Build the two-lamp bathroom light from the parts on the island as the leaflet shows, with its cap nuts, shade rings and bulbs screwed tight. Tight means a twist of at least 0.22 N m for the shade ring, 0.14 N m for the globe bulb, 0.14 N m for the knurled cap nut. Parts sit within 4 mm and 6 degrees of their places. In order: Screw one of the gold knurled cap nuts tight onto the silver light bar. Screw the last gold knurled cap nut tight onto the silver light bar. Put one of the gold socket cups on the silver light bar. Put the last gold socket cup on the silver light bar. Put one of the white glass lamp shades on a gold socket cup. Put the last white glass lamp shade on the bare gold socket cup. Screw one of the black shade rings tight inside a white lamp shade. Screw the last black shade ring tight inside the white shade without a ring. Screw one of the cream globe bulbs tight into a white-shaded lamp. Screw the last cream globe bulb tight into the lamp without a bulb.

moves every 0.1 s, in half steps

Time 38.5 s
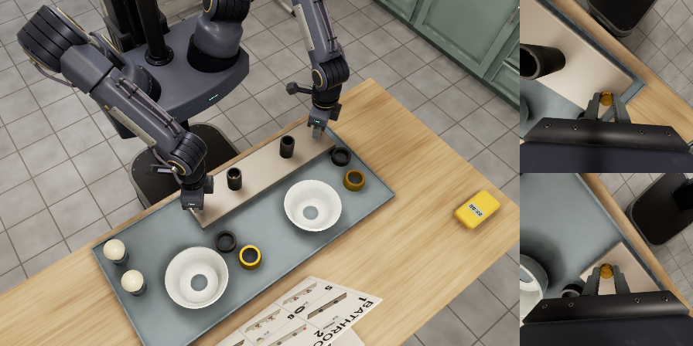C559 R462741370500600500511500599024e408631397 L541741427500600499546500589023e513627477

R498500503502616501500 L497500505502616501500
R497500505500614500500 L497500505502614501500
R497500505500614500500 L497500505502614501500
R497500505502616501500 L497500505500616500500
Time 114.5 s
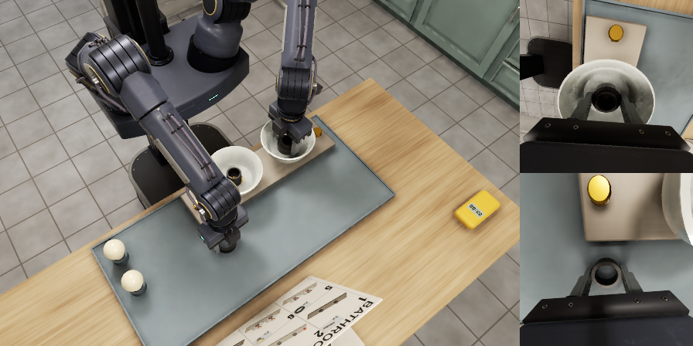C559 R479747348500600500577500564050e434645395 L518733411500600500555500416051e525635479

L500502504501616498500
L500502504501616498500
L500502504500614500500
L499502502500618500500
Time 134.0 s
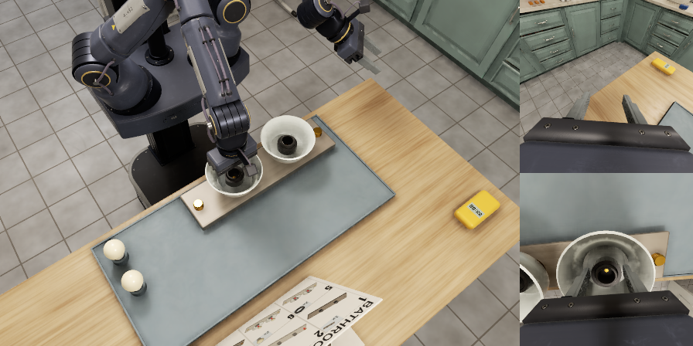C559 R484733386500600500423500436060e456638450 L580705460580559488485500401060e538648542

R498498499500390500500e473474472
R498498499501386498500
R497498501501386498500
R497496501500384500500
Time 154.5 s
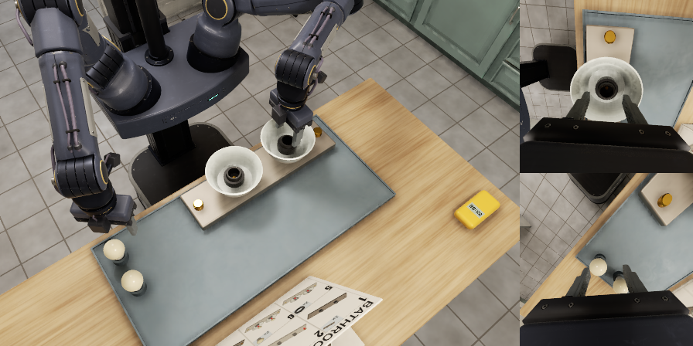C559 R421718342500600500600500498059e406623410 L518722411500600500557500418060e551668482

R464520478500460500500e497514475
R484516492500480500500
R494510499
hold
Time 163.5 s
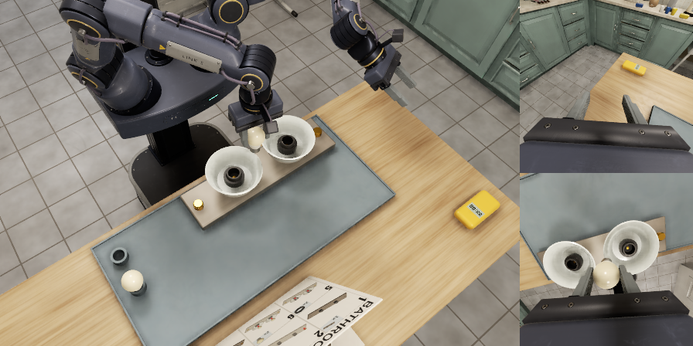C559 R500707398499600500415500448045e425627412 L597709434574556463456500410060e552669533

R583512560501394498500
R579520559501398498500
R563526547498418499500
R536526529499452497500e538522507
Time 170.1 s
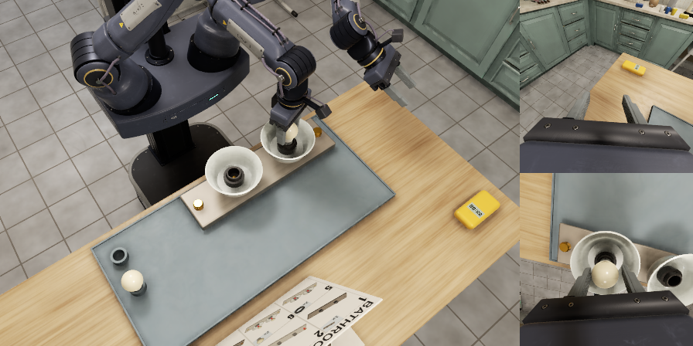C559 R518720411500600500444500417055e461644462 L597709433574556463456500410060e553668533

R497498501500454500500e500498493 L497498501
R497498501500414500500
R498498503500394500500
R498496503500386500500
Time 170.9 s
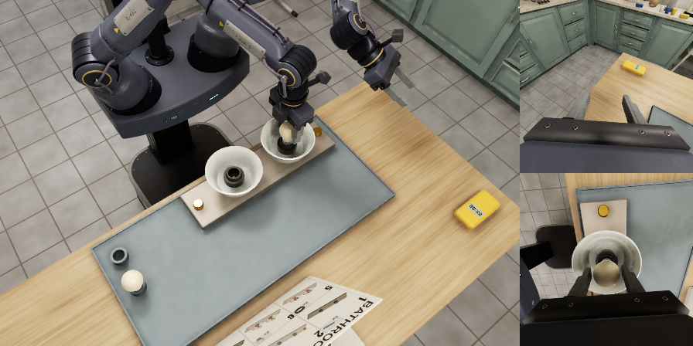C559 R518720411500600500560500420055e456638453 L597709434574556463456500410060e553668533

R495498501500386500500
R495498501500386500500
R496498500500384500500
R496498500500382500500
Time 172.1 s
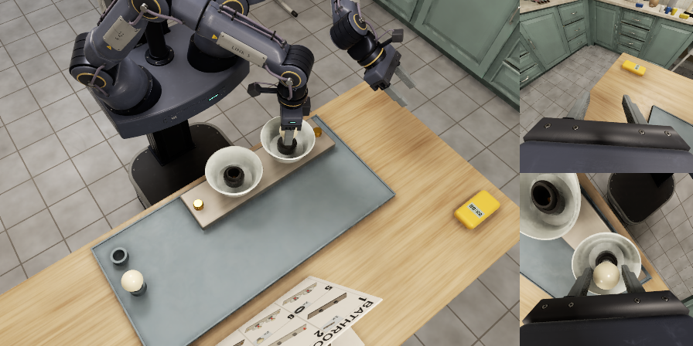C559 R517720411499600500488500599055e447632432 L597709433574556463456500410060e553668533

R497498501500386500500
R498500499501386498500
R498498499501386498500
R497498501500384500500
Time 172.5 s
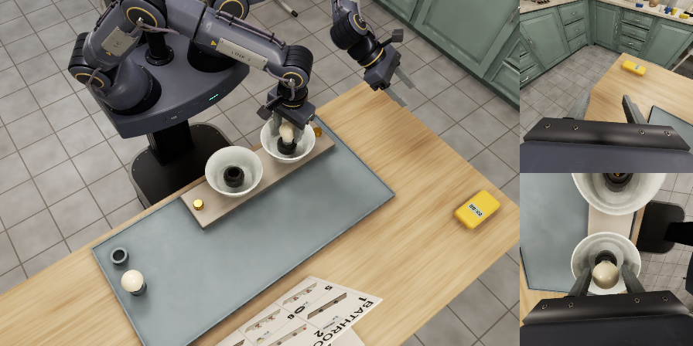C559 R518720411500600500419500559055e445633425 L597709434574556463456500410060e553668533

R497498501500384500500
R497500501500384500500e496508476
R497500501500386500500
R496498502500384500500
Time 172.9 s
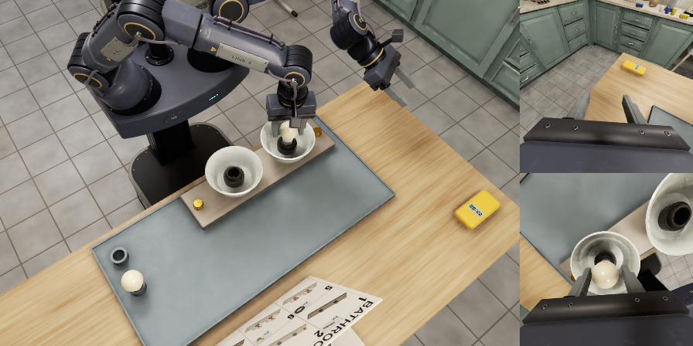C559 R518720411499600500401499488055e444635419 L597709433574556463456500410060e553668533

R497498501501386498500
R497498501501386498500
R497500501500386500500
R497500501500394500500
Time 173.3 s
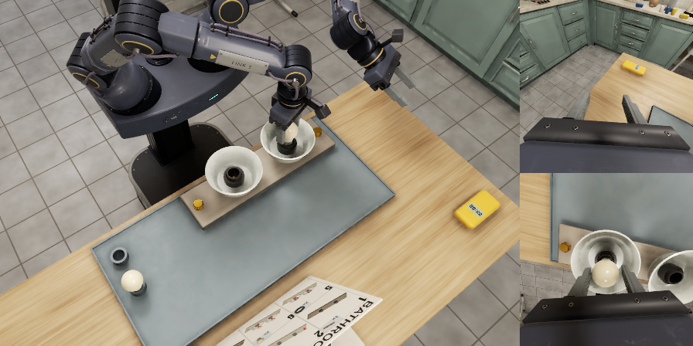C559 R518720411500600500450500413055e443637413 L597709434574556463456500410060e553668533

R497498501501434498500
R497498501501474498500
hold
R497498501500500500486
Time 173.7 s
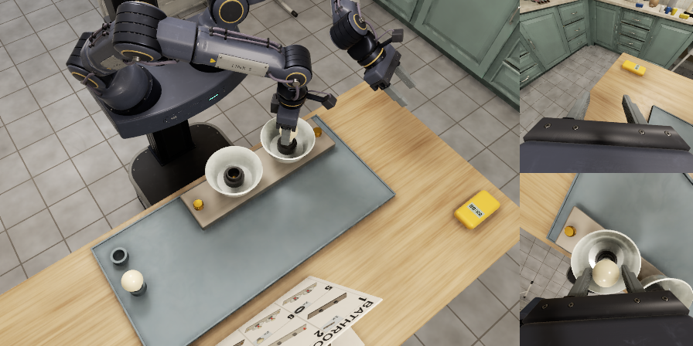C559 R518720411500600500478500403055e442638410 L597709434574556463456500410060e553668533

hold
hold
hold
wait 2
R496500500500502500495
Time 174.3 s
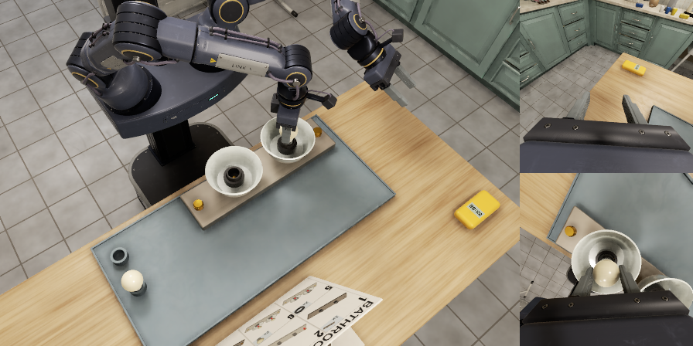C559 R518720411500600500478500403045e442638410 L597709434574556463456500410060e553668533

hold
hold
R496500500500544500500
R496500500500590500500
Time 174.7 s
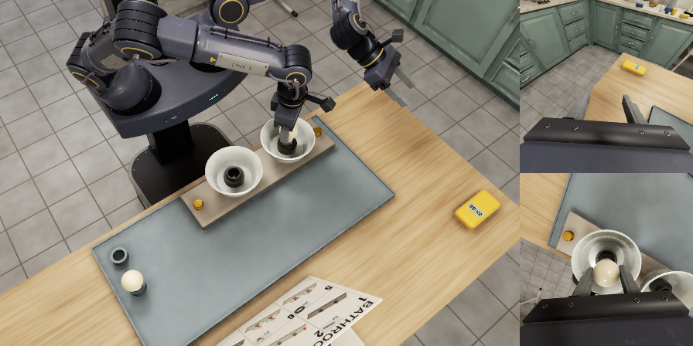C559 R518720411500600500458500409045e442638411 L597709434574556463456500410060e553668533

R497500498500612500500
R497502498499618502500e510488537
R497502498499618502500
R495502497499616502500
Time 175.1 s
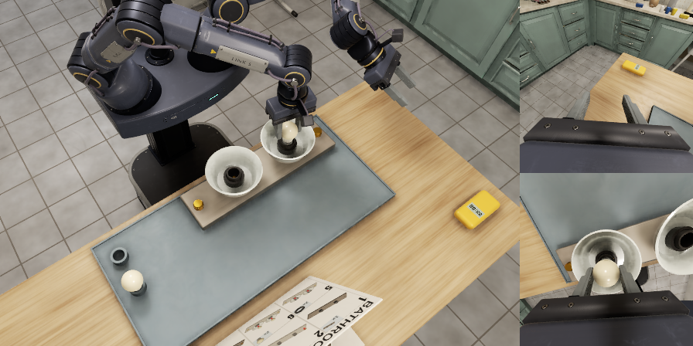C559 R518720412500600501405500469045e444635418 L597709434574556463456500410060e553668533

R495502497499618502500
R493502496499618502500
R493502496499618502500
R492502498499616502500
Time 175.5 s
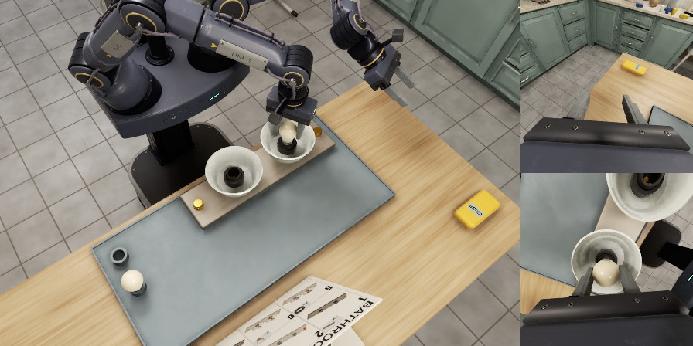C559 R518720412501600501414500551045e445633423 L597709434574556463456500410060e553668533

R490502497499616502500
R490502497499616502500e514498539
R489502498501616503500e516500540
R489502498501618503500
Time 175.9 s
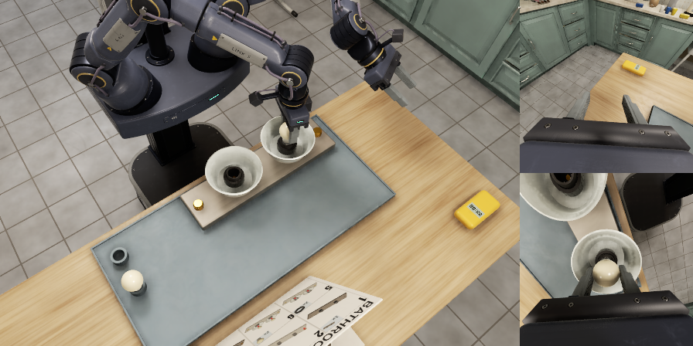C559 R519720411501600500480500598045e447632431 L597709434574556463456500410060e553668533

R489502498501616503500
R488502500501616503500
R490502501501618503500
R490502501502618504500
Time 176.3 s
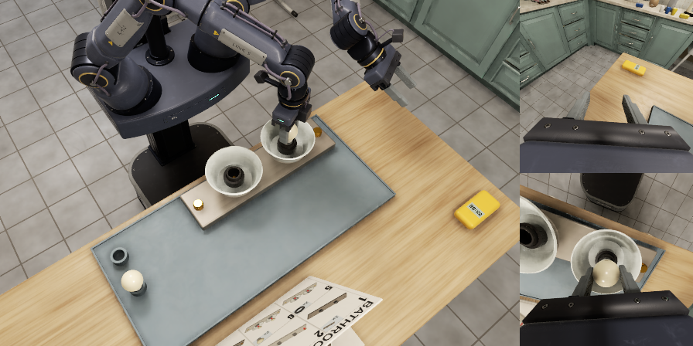C559 R518720411501600500559500581045e449633438 L597709433574556463456500410060e552668533

R490502501502618504500
R490502501502616501500e518510539
R492500502500616500500
R492500502499618502500
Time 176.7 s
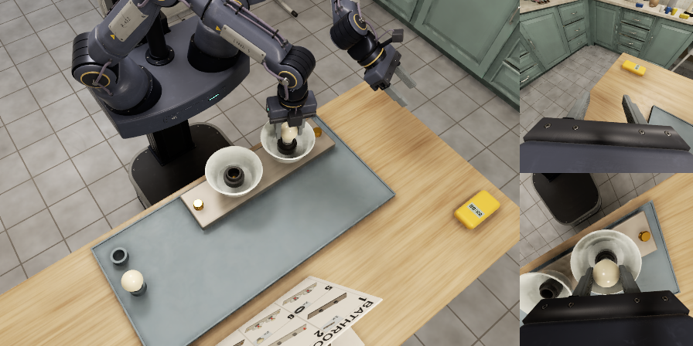C559 R518720411501600500598499521045e452634445 L597709434574556463456500410060e552668533

R492500502502616501500
R493500503502616501500
R493500503501614503500
R493500503499616502500
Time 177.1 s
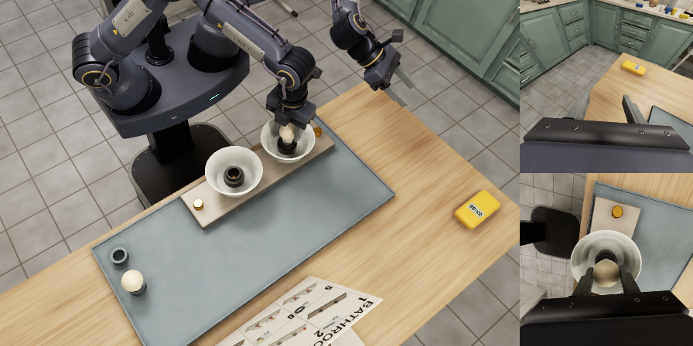C559 R518721411501600500575500434045e455637452 L597709434574556463456500410060e552668533

R495500501499616502500e520524536
R495500501502618501500
R495500501500618500500
R495500501500618500500
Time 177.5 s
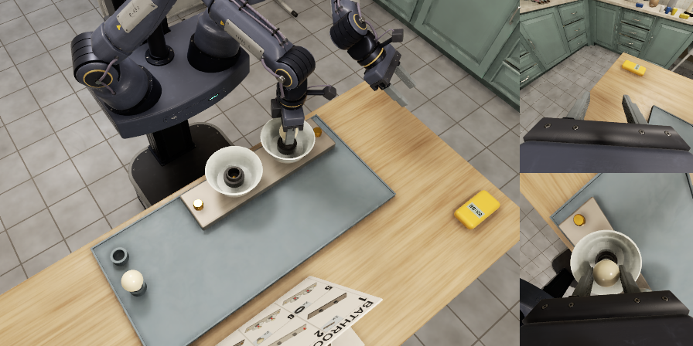C559 R518721411501600500501500400045e458640458 L597709434574556463456500410060e552668533

R496500500502616501500
R496500500502606501515e520530524
R496500500500570500510
hold
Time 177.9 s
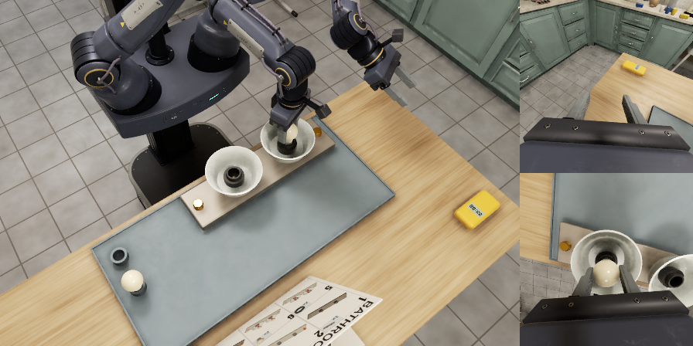C559 R518721411501600500443500418045e461645463 L597709434574556463456500410060e553668533

hold
hold
R499500502500500500500
R499498502500494500500
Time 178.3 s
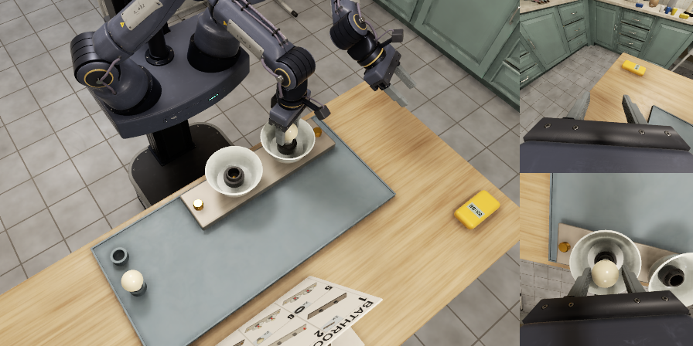C559 R518721411500600500443500418055e461645464 L597709433574556463456500410060e553668533

R497498501500456500500
R497498501500412500500
R497498501500390500500
R497496501500384500500
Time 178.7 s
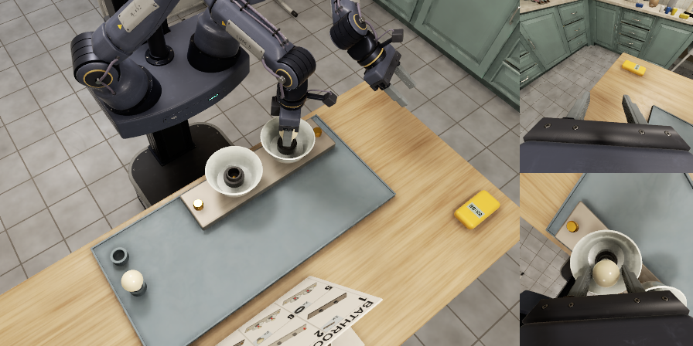C559 R518721411500600500502500400055e459642460 L597709434574556463456500410060e553668533

R497498501500384500500
R497498501500386500500
R497498501500384500500e489486472
R497498501501384498500
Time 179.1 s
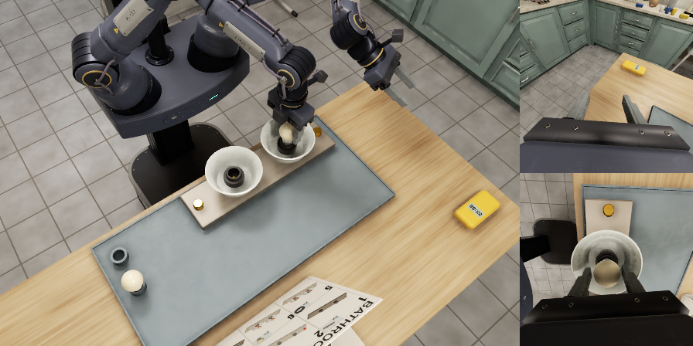C559 R518721411500600500575500434055e456638454 L597709434574556463456500410060e553668533

R497498501500386500500
R496498500500384500500
R497498501500384500500
R497498501500386500500e491492469
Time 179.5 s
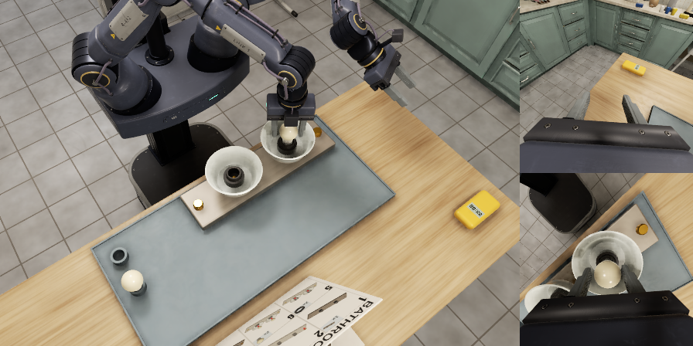C559 R518721411500600500599500512055e453635446 L597709434574556463456500410060e553668533

R497498501500386500500
R497498501500386500500
R496500500500384500500
R496500500500386500500
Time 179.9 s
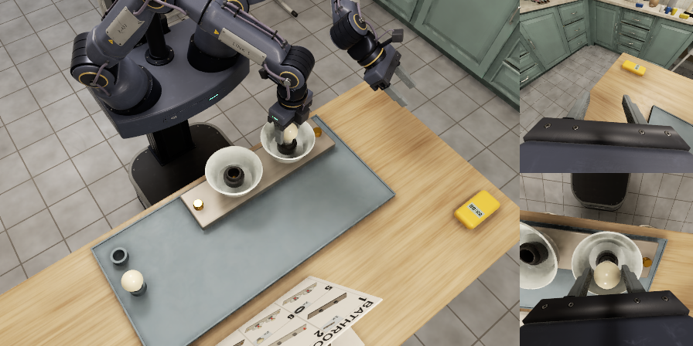C559 R518721411500600500558500581055e450633439 L597709434574556463456500410060e553668533

R497498501500384500500e491500469
R497498501500386500500
R497498501500386500500
R496498500500384500500
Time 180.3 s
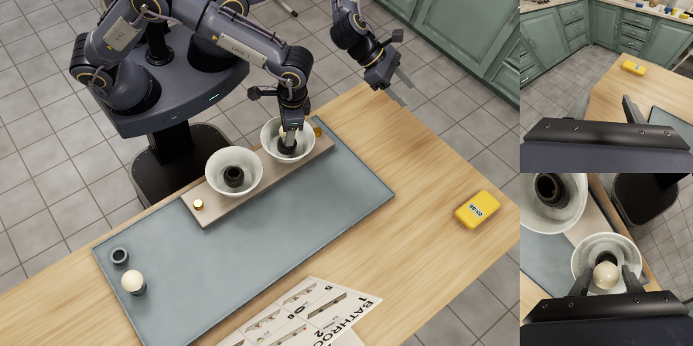C559 R518721411500600500479500598055e448633432 L597709434574556463456500410060e552669533

R497498501500384500500
R497498501500386500500
R497498501500386500500e496506472
R497500501500386500500
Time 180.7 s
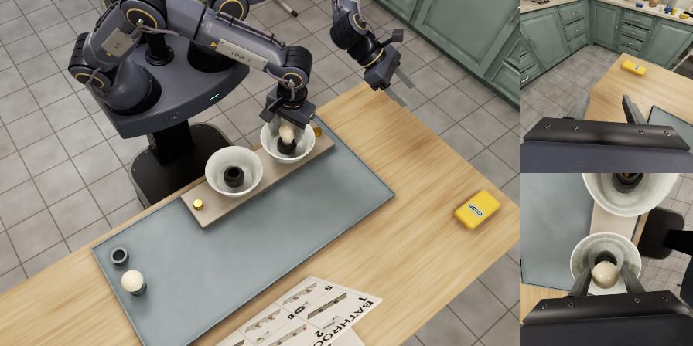C559 R518721411500600500414500550055e446633425 L597709434574556463456500410060e552668533

R497500501500384500500
R498498499500384500500
R497498501500384500500
R497498501500386500500
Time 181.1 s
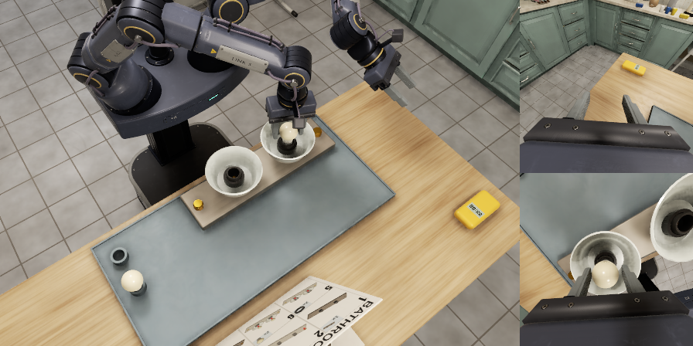C559 R518721411500600500405500469055e444635419 L597709434574556463456500410060e552668533

R497500501500384500500
R497498501500386500500e497512475
R497498501500386500500
R497498501500396500500
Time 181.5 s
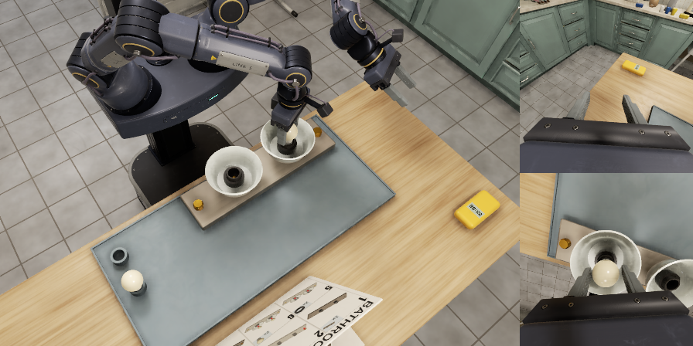C559 R518721411500600499458499409055e443637413 L597709434574556463456500410060e552668533

R497500501501434498500
hold
R497498501500496500500
R497498501500500500486
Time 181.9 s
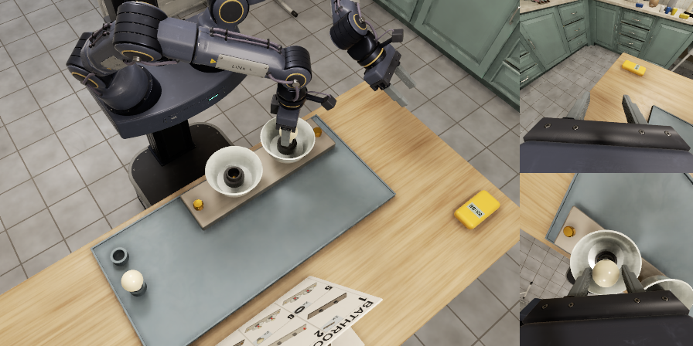C559 R518721411500600500477500403055e442639410 L597709434574556463456500410060e553668533

hold
hold
hold
hold
hold
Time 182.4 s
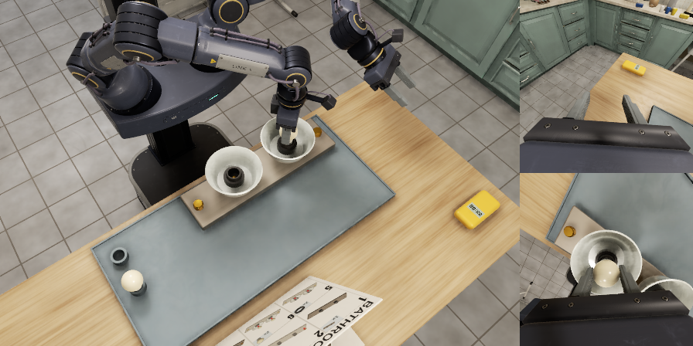C559 R518721411500600500477500403045e442639410 L597709434574556463456500410060e552668533

hold
R496498500500500500494
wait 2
R496498500500528500500
R496500500500560500500
R496500500500588500500
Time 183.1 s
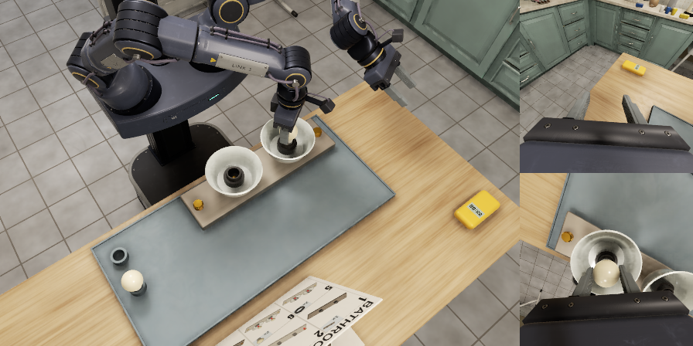C559 R518721411500600500458500409045e443638412 L597709434574556463456500410060e553668533

R497500498500604500500
R497500498500614500500e510488534
R497500498500616500500
R495500497500616500500
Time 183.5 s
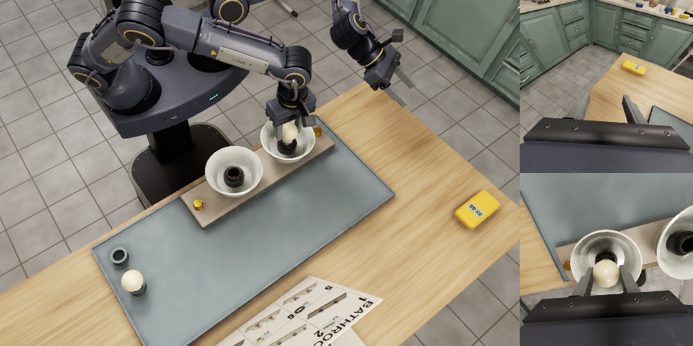C559 R518721412500600500407500464045e444635418 L597709434574556463456500410060e553668533

R495500497500618500500
R493500496500618500500
R493500496499616502500
R492500498499618502500
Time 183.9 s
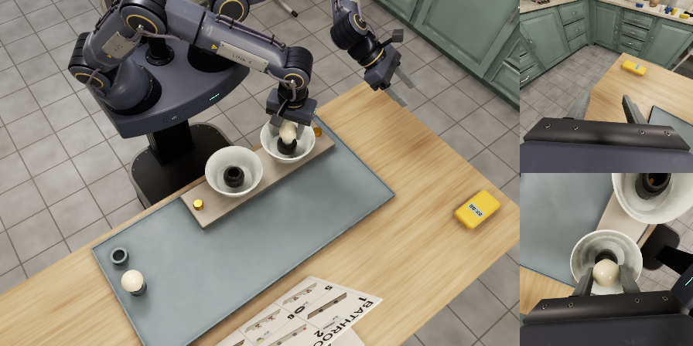C559 R518721412500600501411500546045e446634424 L597709434574556463456500410060e553668533

R492500498499616502500
R490500497499618502500e514498539
R489500498499618502500e515498542
R489500498501618503500e516500540
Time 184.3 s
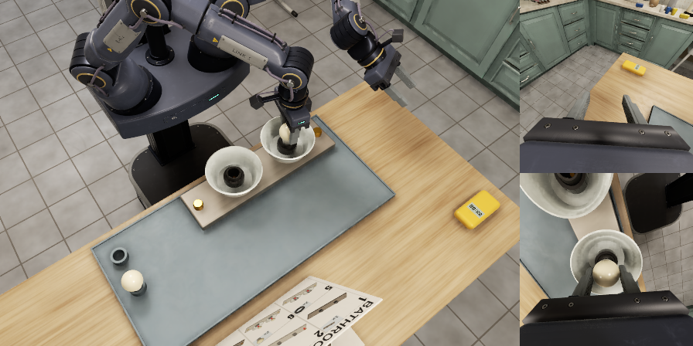C559 R519721411501600500474500597045e447633431 L597709434574556463456500410060e552668533

R489500498501616503500e516502535
R490500501501618503500
R490500501501616503500
R490500501501616503500
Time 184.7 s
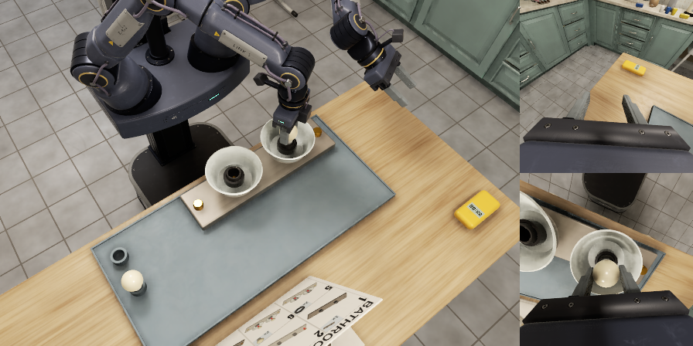C559 R518721411501600500555500584045e450633439 L597709433574556463456500410060e553668533

R490500501502614501500
R492500502502614501500
R491500504502618501500
R492500502502618501500e518516539
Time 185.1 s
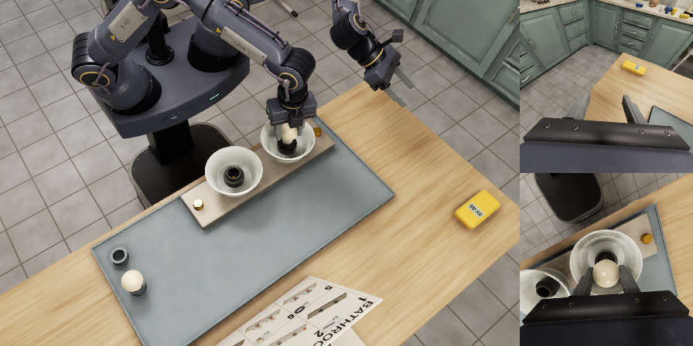C559 R518722411500600500599500516045e453634445 L597709433574556463456500410060e553668533

R493500503500616500500
R493500503499616502500
R493500503500614500500
R493500503500598500500
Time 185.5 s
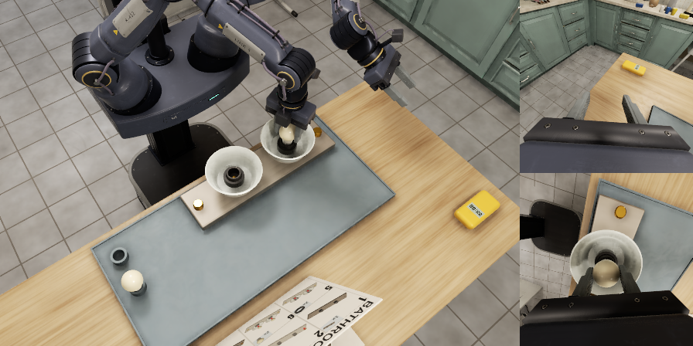C559 R518722411501600500579500438045e456637452 L597709434574556463456500410060e552668533

R496500502500580500500
R496500502500566500500
R496500502500560500500
R496500502500558500500
